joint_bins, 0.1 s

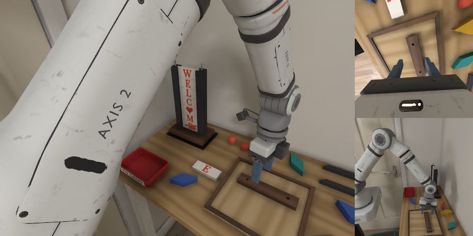R joints 16 40 106 -2 39 -89, 544 -141 82, -8 1 -100, 96 -26 -8, 59. Torso joints 536. Base. Camera 113 -180 526, 68 49 -54, 54 -84 -8

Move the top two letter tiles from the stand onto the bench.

122 132 120 128 145 158 219 128 128 128 128
